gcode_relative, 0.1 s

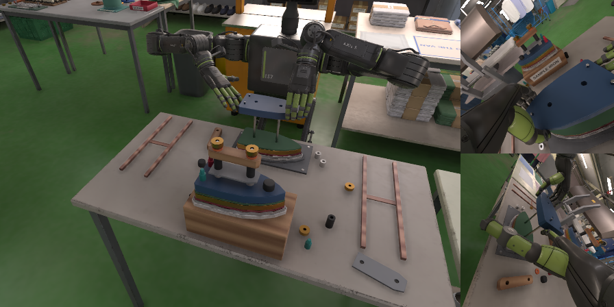R 392 -148 131, 21 4 -98, 41 91 12, 96, tips 123 21 42, 38 137 101, 4 150 106, -17 145 97, -38 124 84. L 418 101 185, 2 -1 -100, -100 -3 -2, 63, tips 15 -8 125, 21 -88 125, 4 -84 125, -13 -81 122, -28 -83 109. Base. Camera 1228 191 667, -72 -26 -64, -34 94 0

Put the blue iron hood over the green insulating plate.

T1 G91 G1 X0.0 Y-0.9 Z-4.0
T2 G91 G1 X0.0 Y0.0 Z-4.7 A0.0 B0.0 C0.0 S48.9
